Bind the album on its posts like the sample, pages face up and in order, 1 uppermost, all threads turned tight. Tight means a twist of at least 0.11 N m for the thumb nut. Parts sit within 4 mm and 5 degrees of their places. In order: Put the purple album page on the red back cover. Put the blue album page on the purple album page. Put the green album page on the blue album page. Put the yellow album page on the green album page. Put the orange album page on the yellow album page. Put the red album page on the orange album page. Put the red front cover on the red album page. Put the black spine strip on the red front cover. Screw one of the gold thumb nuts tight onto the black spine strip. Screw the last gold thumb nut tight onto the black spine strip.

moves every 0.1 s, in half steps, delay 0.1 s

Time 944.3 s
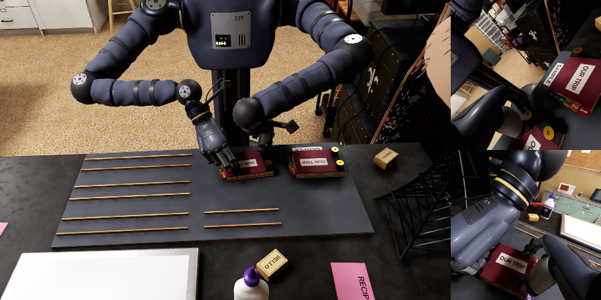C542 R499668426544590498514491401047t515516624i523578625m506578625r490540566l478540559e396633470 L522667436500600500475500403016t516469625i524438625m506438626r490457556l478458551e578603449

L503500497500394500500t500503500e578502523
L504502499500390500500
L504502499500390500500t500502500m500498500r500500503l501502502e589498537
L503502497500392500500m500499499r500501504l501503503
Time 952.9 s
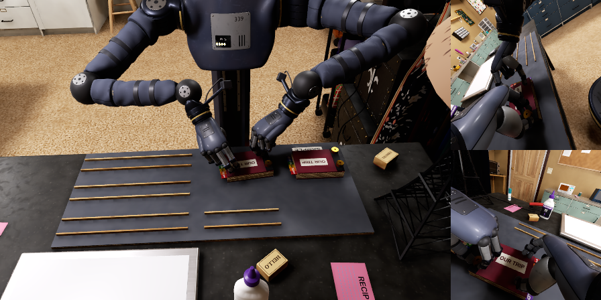C542 R499668426543590498514491401047t515516624i523578625m506578625r490540566l478540559e396633470 L523668436501600500596499529009t516464623i523439625m505441624r490460561l479460556e617598471

L499500496500574500500t501477490i498513495m500511495l500500498e479524478
L499500496501578502500t500480492i498511496m500509496r500499497l500499498
L499500496500590500500t500482493i498510497m500508497l500499498
L499500498500602500500t499483494i498509497m500507497l500499498e434524451
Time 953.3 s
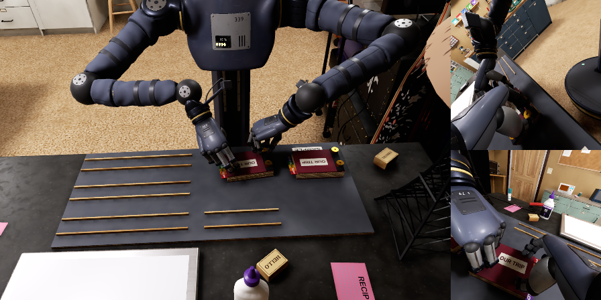C542 R499668426543590497514491401047t515516624i523578625m506578625r490540566l478540559e396633470 L523668436500600499596500473009t516465623i524439625m506441624r490460558l479460553e612602467

L499500498502608499500t499485495i498509497r500499499
L499500498502610499500t499486495i498508497m500507497l500499499e411508447
L499502498502610499500r499499499
L499500498500610497500t499486495m500506497r499499499e408496460
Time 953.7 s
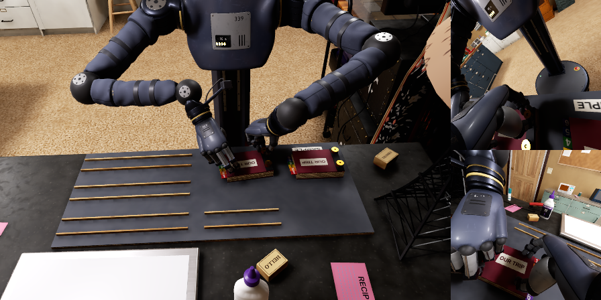C542 R499668426543590498514491401047t515516624i523578625m506578625r490540566l478540559e396633470 L523668435499600499538500407010t515465623i523439625m506440625r490458557l478458551e592607454

L499500498500610497500t499484494m500507496
L500500500500606497500t500482493i499509497m499509496r500499499e425488477
L502500499500582497500t500481493i498510497e446478486
Rt494496500 L502500499500554497500t501479492i498511496m499510496e461470491
